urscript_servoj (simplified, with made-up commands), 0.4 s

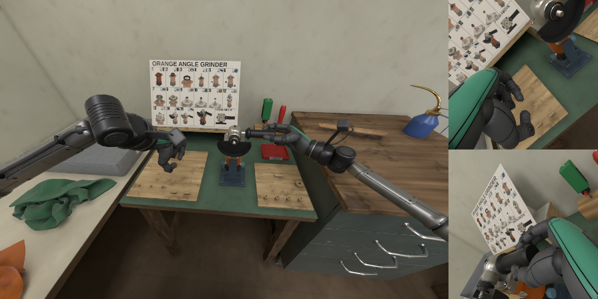R joints 38 56 -38 98 145 -21 4, 586 -145 224, 9 100 -5, 100 -9 0, 23, tips 15 28 125, 23 65 125, 6 67 125, -10 40 65, -21 39 59. L joints 64 56 -49 130 55 -86 47, 462 136 203, 1 0 -100, -96 27 -1, 7, tips 18 -31 106, 18 -63 108, 6 -44 74, -10 -40 66, -21 -39 59. Torso joints 225. Base. Head 0 31. Camera 154 0 515, 77 0 -64, 0 -100 0
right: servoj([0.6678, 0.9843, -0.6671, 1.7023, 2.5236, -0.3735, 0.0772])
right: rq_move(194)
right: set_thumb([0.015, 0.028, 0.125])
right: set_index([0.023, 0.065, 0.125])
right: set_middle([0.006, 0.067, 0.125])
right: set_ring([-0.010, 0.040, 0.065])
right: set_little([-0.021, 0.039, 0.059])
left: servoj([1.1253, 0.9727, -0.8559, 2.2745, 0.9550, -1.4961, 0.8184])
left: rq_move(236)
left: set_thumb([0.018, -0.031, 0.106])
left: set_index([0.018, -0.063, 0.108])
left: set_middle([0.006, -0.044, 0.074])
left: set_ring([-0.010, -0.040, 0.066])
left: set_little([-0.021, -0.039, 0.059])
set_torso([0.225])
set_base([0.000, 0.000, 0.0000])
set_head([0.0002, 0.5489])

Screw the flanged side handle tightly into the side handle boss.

right: servoj([0.9642, 1.1206, -1.0056, 1.7470, 2.4237, -0.3250, 0.5439])
right: rq_move(239)
right: set_thumb([0.019, 0.063, 0.109])
right: set_index([0.022, 0.048, 0.119])
right: set_middle([0.005, 0.050, 0.118])
right: set_ring([-0.010, 0.040, 0.060])
right: set_little([-0.020, 0.040, 0.055])
left: servoj([1.1241, 0.9751, -0.8547, 2.2747, 0.9563, -1.4938, 0.8173])
left: rq_move(234)
set_base([0.000, 0.000, -0.0002])
